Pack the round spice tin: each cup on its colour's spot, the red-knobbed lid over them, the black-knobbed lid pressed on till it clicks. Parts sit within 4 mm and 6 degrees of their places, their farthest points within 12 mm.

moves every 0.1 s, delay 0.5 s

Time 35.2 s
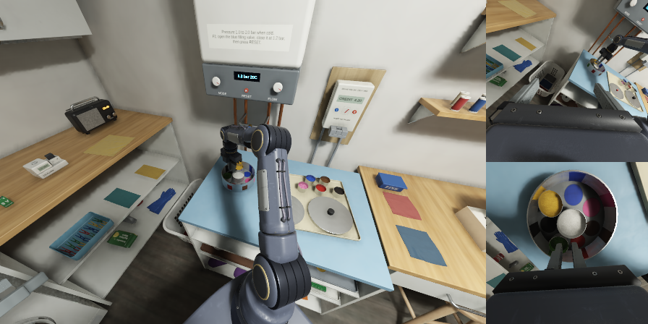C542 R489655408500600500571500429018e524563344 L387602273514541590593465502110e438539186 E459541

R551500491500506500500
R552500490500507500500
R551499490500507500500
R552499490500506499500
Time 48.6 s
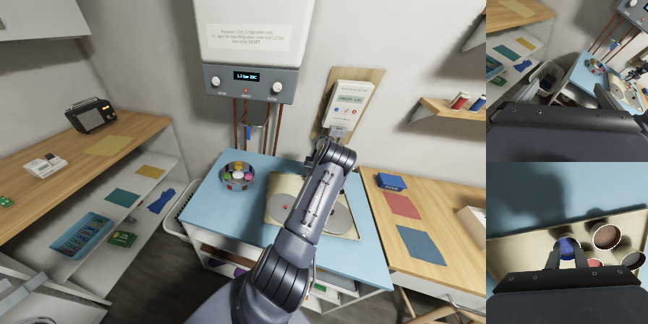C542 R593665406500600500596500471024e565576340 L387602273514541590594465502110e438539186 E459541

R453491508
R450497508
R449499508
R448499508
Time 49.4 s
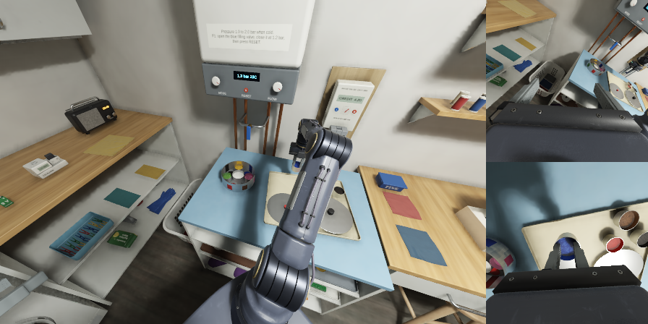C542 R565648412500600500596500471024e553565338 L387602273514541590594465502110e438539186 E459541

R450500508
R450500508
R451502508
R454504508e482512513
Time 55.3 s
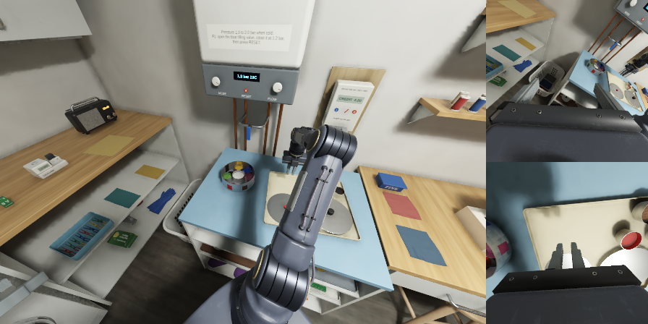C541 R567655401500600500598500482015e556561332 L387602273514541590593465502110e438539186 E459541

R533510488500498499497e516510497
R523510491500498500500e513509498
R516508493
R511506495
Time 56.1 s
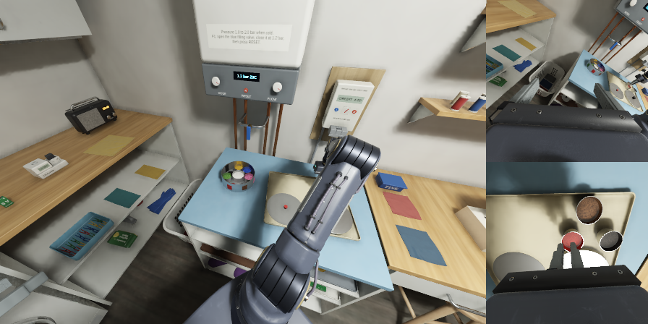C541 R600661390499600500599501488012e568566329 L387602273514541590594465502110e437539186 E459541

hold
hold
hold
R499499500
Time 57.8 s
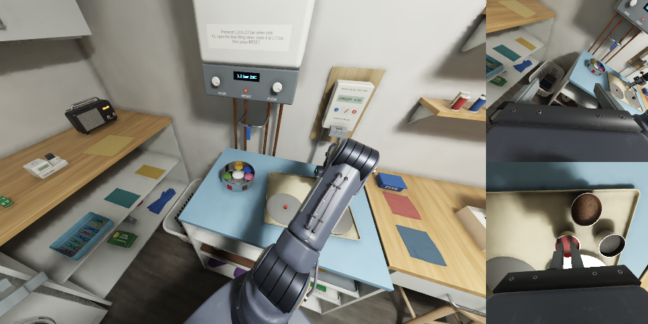C541 R601668389500600500599500488012e570570331 L387602273514541590594465502110e437539186 E459541

hold
hold
hold
R500494499
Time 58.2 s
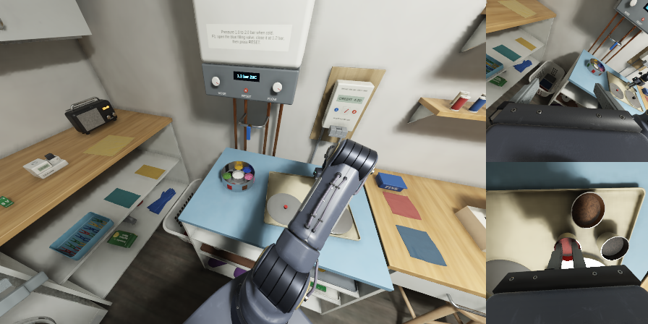C541 R601670389500600500599500488023e569570331 L387602273514541590594465502110e437539186 E459541

R500487499
R500475499
R498465499
R492462500
R483465501
R469474502
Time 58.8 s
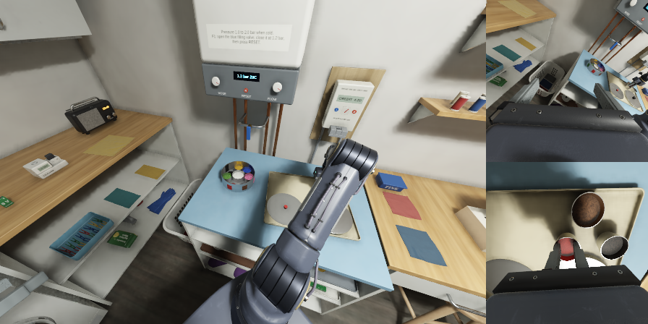C542 R601668389500600500599500488024e569569330 L387602273514541590594465502110e437539186 E459541

R458485503
R451492503
R446496504
R445499504
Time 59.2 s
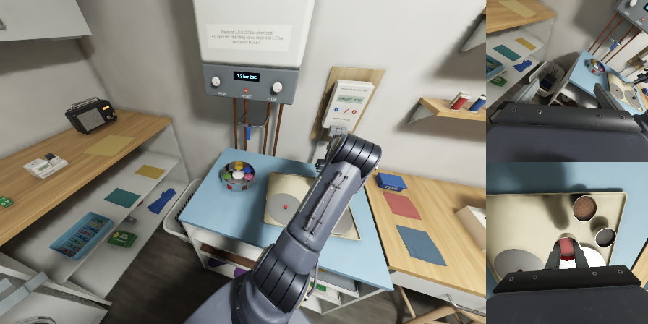C541 R598653390500600500599500488024e564562326 L387602273514541590594465502110e437539186 E459541

R446500504
R447499504e491496500
R447499504
R447499504
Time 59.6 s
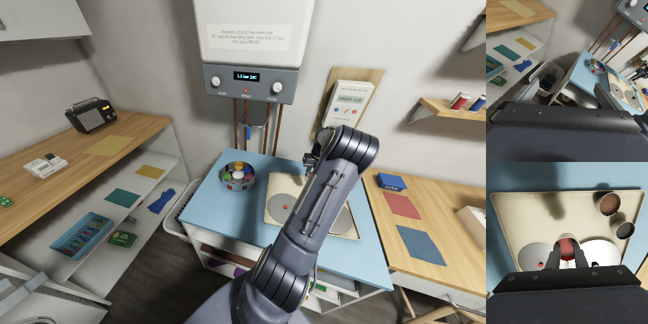C541 R577649391501600500599499488024e557555324 L387602273514541590594465502110e438539186 E459541

R448499503
R447500503
R447500504
R448499504
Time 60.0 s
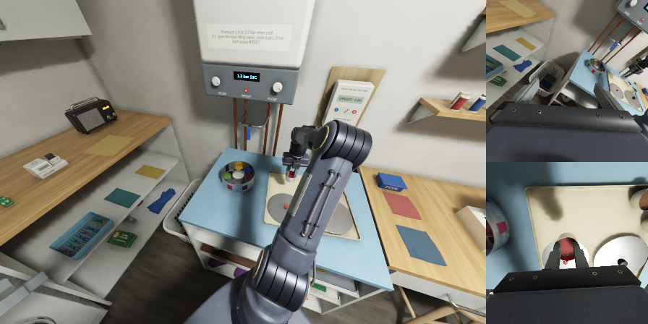C541 R553649393501600500599499488024e552553325 L387602273514541590594465502110e438539186 E459541

R448499504
R447499504
R448500504
R450502504
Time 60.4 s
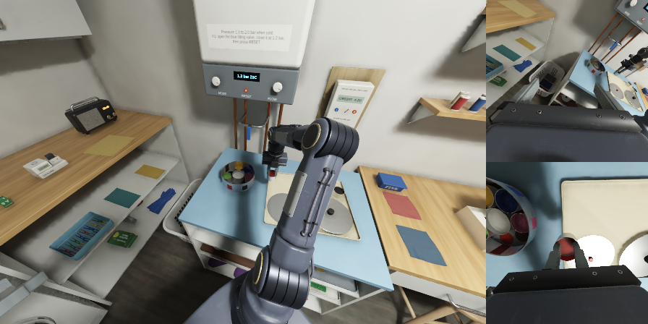C541 R530649395501600500599499488024e546553328 L387602273514541590594465502110e438539186 E459541

R453504503
R461505502
R471506501
R480505501e493508508
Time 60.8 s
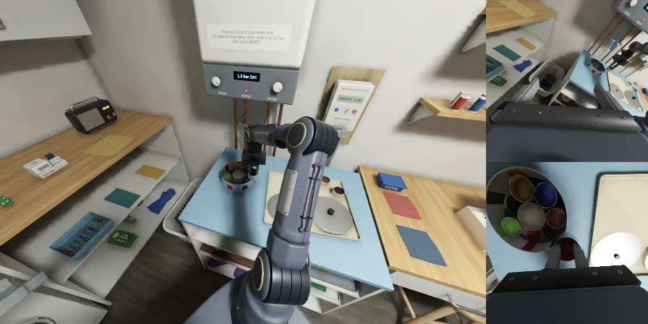C541 R506649397501600500599499488024e538556335 L387602273514541590593465502110e438539186 E459541

R486503501
R492501500
R496500499
hold
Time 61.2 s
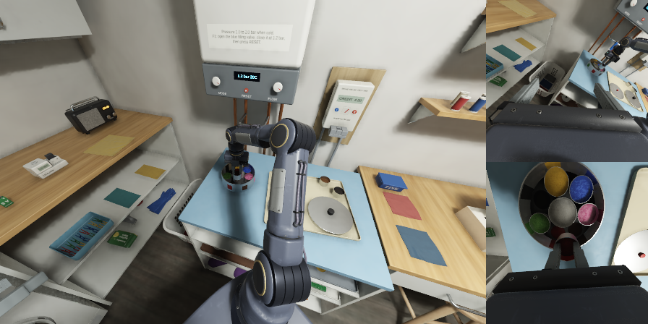C542 R489652398501600499599499488024e530560340 L387602273514541590593465502110e438539186 E459541

hold
hold
hold
R501499499
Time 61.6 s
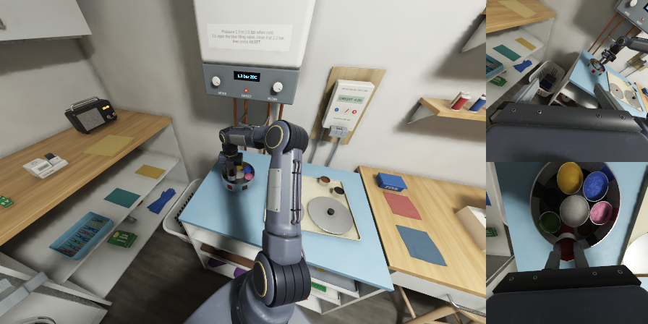C542 R485653399500600500599499488024e529562342 L387602273514541590593465502110e438539186 E459541

R502499499
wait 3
R500502500
R500506500
R500510500
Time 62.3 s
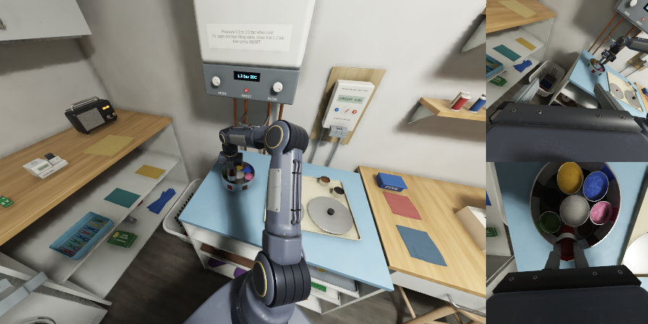C542 R485653399500600500599500488024e529562342 L387602273514541590593465502110e438539186 E459541

R500511499
R500512499
R500512499
R500511499
R501511499
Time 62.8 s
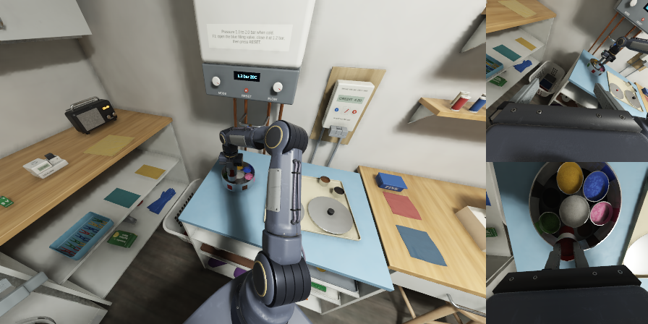C542 R485655399500600500599500488024e528563343 L387602273514541590593465502110e438539186 E459541

R501511499
R500512499
R500511500
R500509500
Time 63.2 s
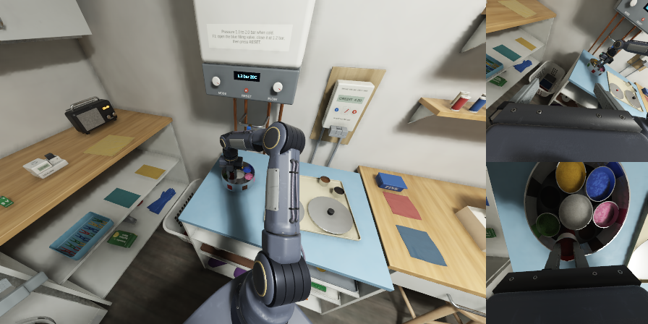C542 R485660399500600500599500488024e528565345 L387602273514541590593465502110e438539186 E459541

R500507499
R500505499
R501503499
R501501499
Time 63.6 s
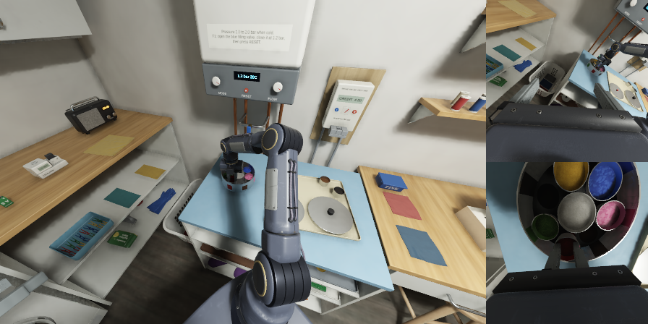C542 R485666399500600500599500488024e527567347 L387602273514541590593465502110e438539186 E459541

R500501499
R500501499501500501494
hold
R501501500500500500500
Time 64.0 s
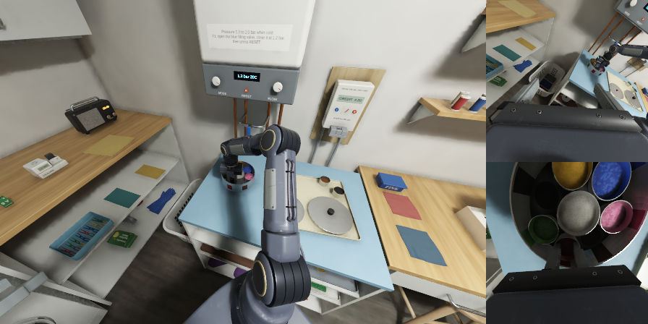C542 R485669399500600500599500488024e526569348 L387602273514541590593465502110e438539186 E459541

hold
hold
hold
hold
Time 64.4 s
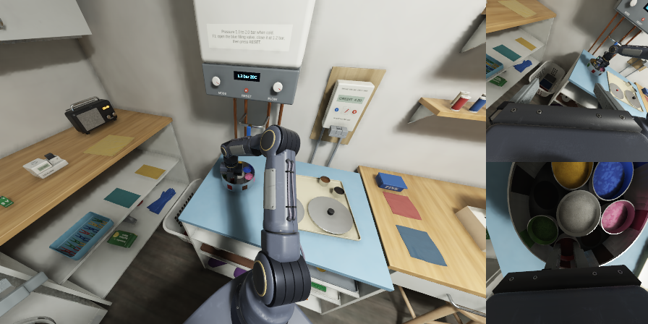C541 R485670399500600500599501488024e527568348 L387602273514541590593465502110e438539186 E459541

hold
hold
R500493499
R500487499
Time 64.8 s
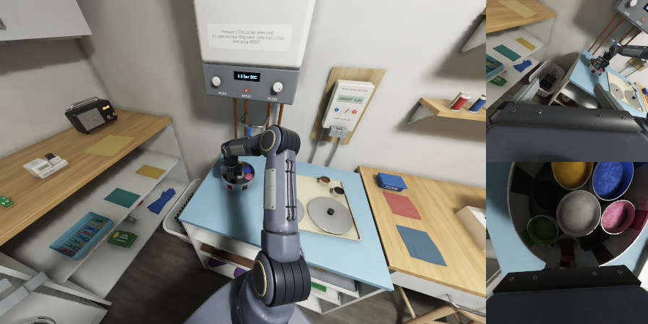C541 R485670399500600500599500488018e526569348 L387602273514541590593465502110e438539186 E459541

R500478499
R503471499
R512470499
R523476500
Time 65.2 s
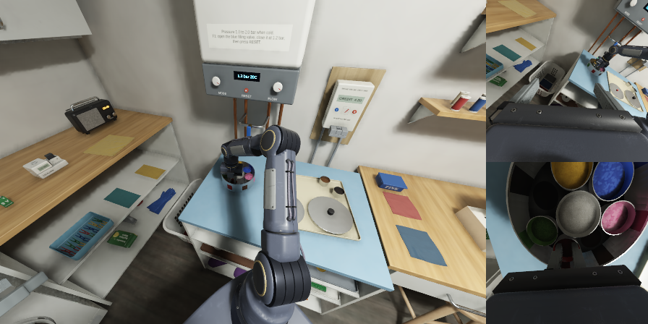C542 R485669399500600500599500488018e527568347 L387602273514541590593465502110e438539186 E459541

R536485501
R547492501e525493489
R552497501
R554499501
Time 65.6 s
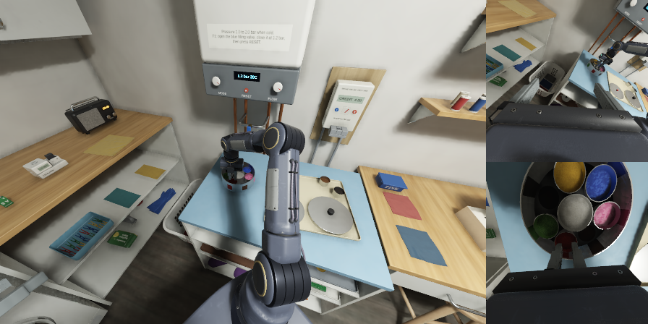C541 R488658399500600500599500488018e529563343 L387602273514541590593465502110e438539186 E459541

R552500501
R552500501
R553499501
R552499501500500500497
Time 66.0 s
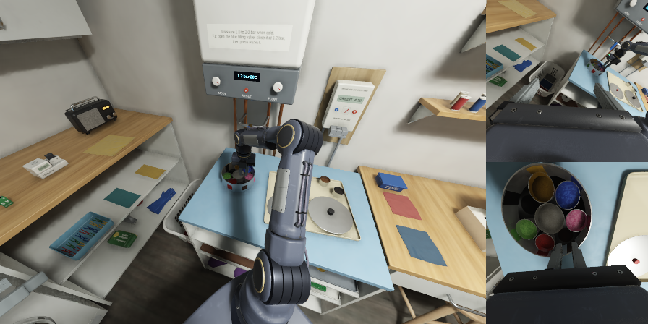C541 R506654400500600500599500488018e539559338 L387602273514541590593465502110e438539186 E459541

R553500501
R552500501
R553499501
R552499501
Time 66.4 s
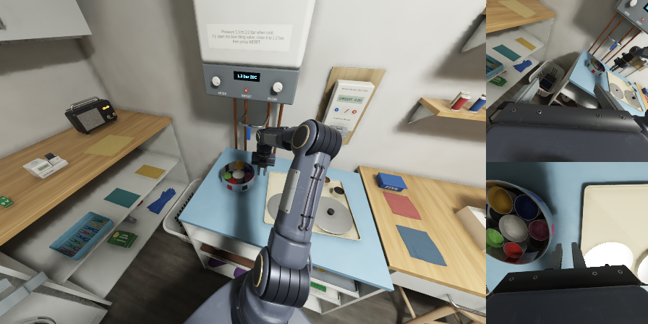C541 R529654401500600500599500488018e546558334 L387602273514541590593465502110e438539186 E459541

R552500501
R552500501e519512501
R552500501
R553500501
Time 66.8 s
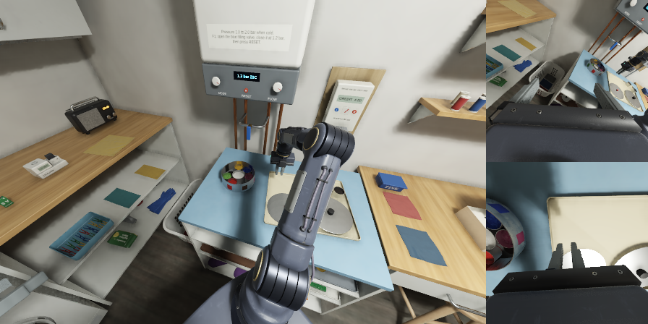C541 R553655402499600500599501488015e553560332 L387602273514541590593465502110e438539186 E459541

R551500501
R552502501
R551506501
R546510500500500499497
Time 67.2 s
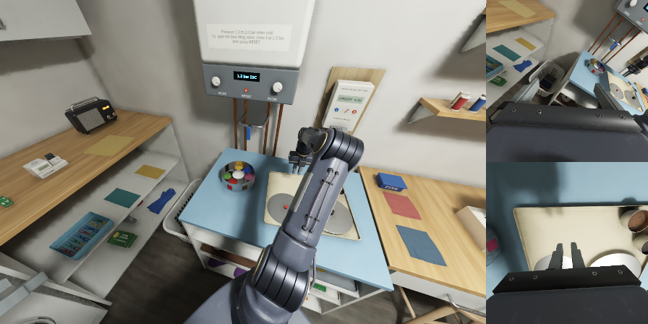C541 R576655403499600500599501488015e561565333 L387602273514541590593465502110e438539186 E459541

R535511500
R526510500
R518508500
R512506500501500500500
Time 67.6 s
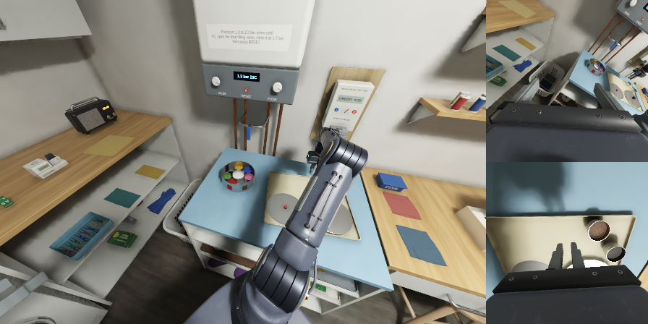C541 R599657404499600500599501488015e568575336 L387602273514541590593465502110e437539186 E459541

R506503499
R503501499
hold
hold
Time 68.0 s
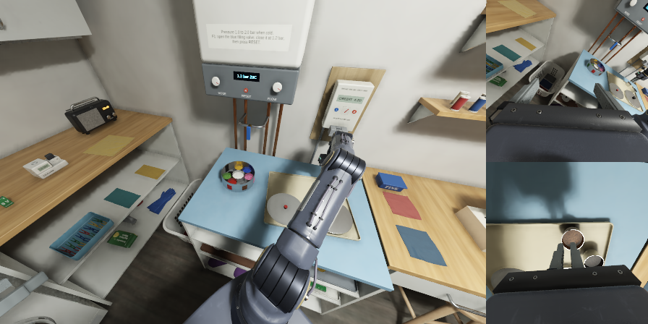C542 R611661404500600500599500488012e573585338 L387602273514541590594465502110e437539186 E459541

hold
hold
hold
R499498499
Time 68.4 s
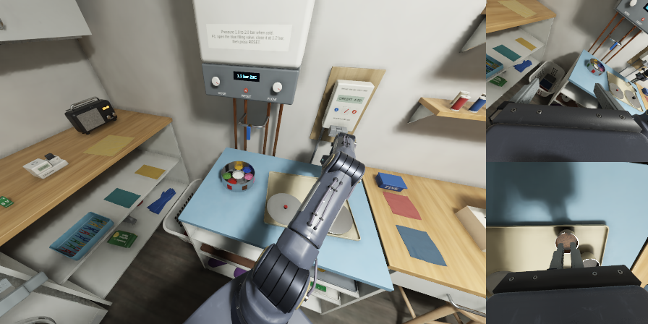C542 R613663405500600500599500488012e574587339 L387602273514541590594465502110e437539186 E459541

hold
hold
R499499499
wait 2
R499503498
R499508498
R500513498
R500514499
